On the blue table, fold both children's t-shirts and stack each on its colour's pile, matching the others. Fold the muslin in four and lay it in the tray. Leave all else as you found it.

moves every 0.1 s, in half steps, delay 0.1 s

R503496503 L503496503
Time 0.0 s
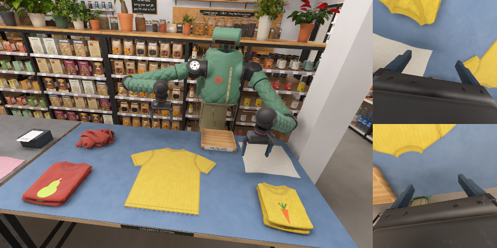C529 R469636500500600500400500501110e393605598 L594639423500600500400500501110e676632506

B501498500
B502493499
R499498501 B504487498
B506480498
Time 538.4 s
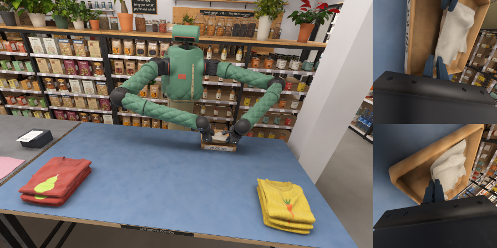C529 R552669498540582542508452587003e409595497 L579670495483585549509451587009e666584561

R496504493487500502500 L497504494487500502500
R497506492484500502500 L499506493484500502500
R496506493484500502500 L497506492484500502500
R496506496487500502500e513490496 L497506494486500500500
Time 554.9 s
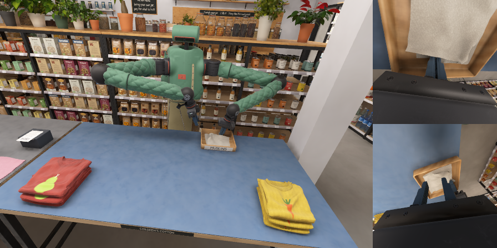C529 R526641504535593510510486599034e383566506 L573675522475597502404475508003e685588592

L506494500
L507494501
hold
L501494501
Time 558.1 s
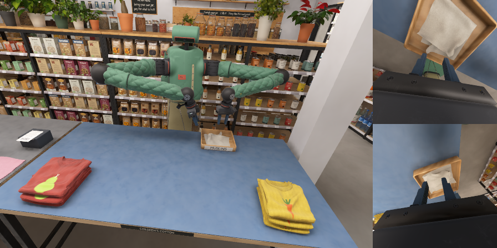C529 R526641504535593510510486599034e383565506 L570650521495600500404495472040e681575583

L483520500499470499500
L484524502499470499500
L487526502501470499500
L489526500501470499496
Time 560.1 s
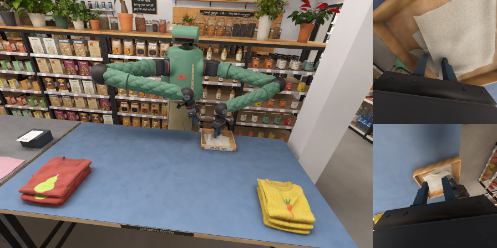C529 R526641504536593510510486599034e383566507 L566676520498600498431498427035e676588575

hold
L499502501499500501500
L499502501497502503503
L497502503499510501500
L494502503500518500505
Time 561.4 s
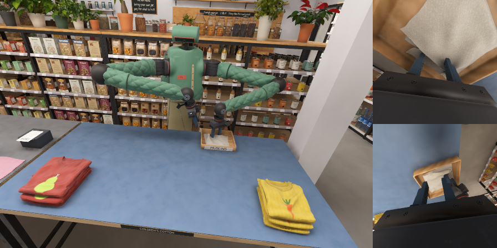C529 R526641504536593510510486599034e383566507 L564676521498600499412498452048e675587573

L494502503500510503500
hold
hold
L499502501
hold
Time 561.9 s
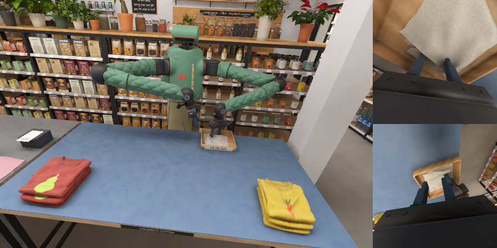C529 R526641504536593510510486599034e383565506 L563676521497600499410497457048e674586572

L499494501
L499482501
L497464503
L497448503
L499442501499506499500
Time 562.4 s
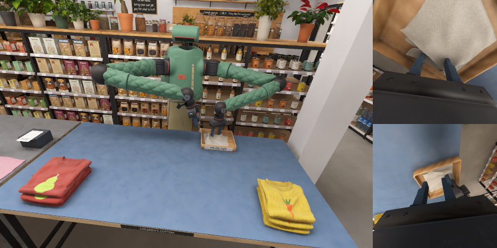C529 R526641504536593510510486599034e383565507 L563671521497600499410497457048e675583574

L501446501499512499503
L503450503501516499500e503472500
L509450503501518499504
L511450503500520497500
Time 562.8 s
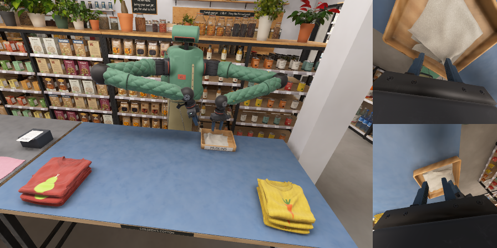C529 R526641504536593510510486599034e383566507 L564660521497600499406497466052e676577575

L514452503500522497500
L517456506501520499500
L520456506501520499500
L521460504500520497503
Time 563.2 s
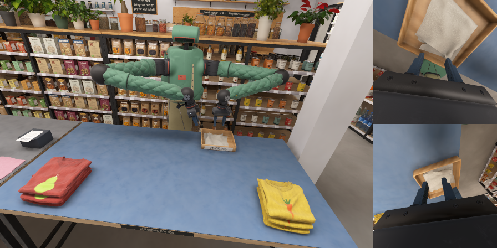C529 R526641504536593510510486599034e383566507 L568650522498600500402498481052e679573579

L523464503500518497500e509480514
L517474503501512499500
L511484503501508499500
hold
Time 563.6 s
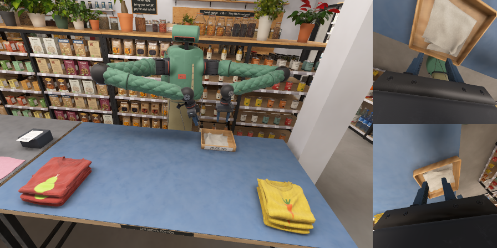C529 R526641504536593510510486599034e383565506 L572644522500600500400500493055e681569583

L499494501
L499496501
hold
R497494503500500500511 L497496503500500500507
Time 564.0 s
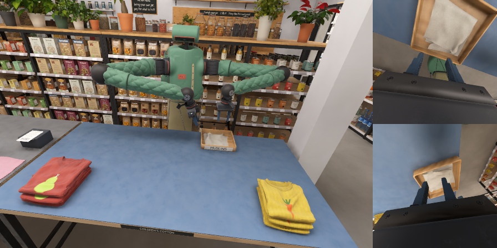C529 R526641504536593510510486599034e383565506 L573644522500600500400500494055e681569583

R489484506 L497484503
R479472507500500500521 L499470504500500500521
R468456510 L499454507
R462446513500500500519 L497446509499500499513
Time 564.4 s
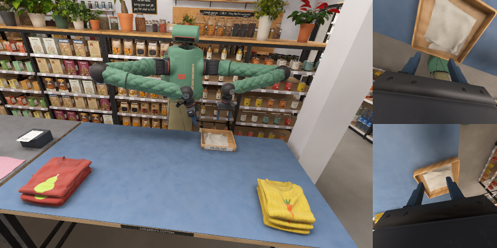C529 R524638505535593510510486599063e381564508 L573641522500600501400500494076e681568584

R461442514 L497442509
R459442513500500500518 L499442507500500500513e497474503
R459442513e462482527 L497442506
R461446514500500500510e466480526 L497444506500500500508
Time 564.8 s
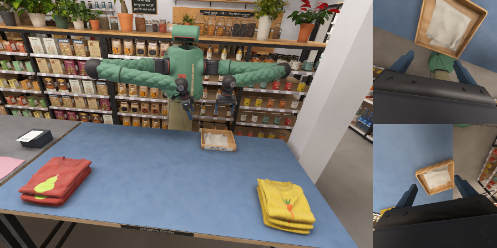C529 R515625508536593509510486599100e369559515 L573628524500600500400500494102e682561586

R468450510 L499450504
R476466510 L500466506
R487480504 L500480503
L500492503
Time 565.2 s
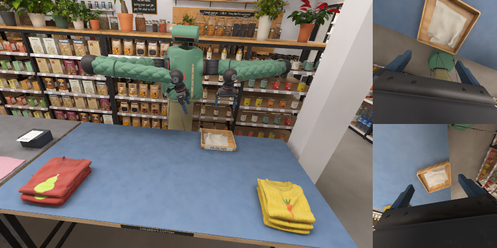C529 R509616510536593509510487599110e364556519 L573619524500600500400500494110e682558587

hold
R500498503
hold
hold
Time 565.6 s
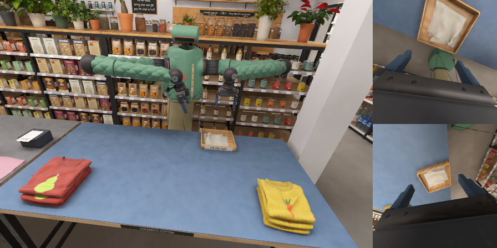C529 R509616509536593509510486599110e364556519 L573619524500600500400500494110e682558587

hold
R500498503
hold
hold
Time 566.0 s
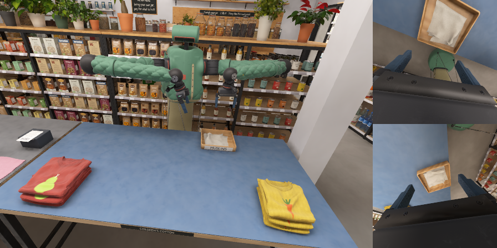C529 R509616510536593509510486599110e364556519 L573619525500600500400500494110e682558587

hold
hold
hold
hold
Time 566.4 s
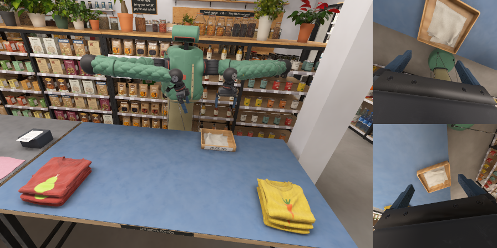C529 R509616510536593509510486599110e364556519 L573619525500600500400500494110e682558587

done
